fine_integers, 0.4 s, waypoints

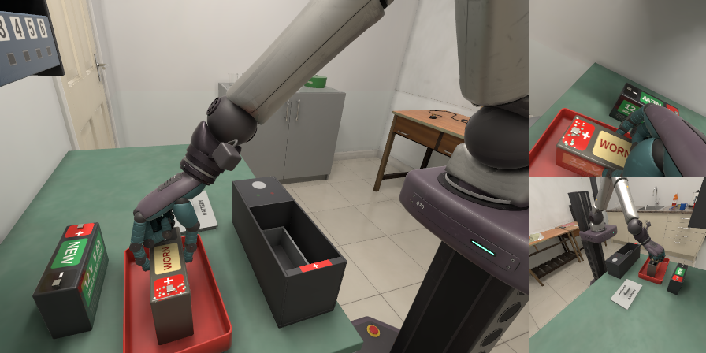R 610 -72 94, 1 24 -97, 100 -4 0, 28, tips 13 18 124, 16 77 126, 6 45 62, -10 42 56, -22 42 51. Base. Camera 591 269 410, -32 -83 -46, -94 33 6
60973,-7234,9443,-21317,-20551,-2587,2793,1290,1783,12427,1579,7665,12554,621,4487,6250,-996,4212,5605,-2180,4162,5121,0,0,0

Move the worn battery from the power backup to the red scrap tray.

60847,-7178,9655,-21324,-20560,-2601,3335,1267,1294,12418,1546,8138,12559,621,4489,6241,-1044,4164,5652,-2121,4086,5188,-24,-8,0
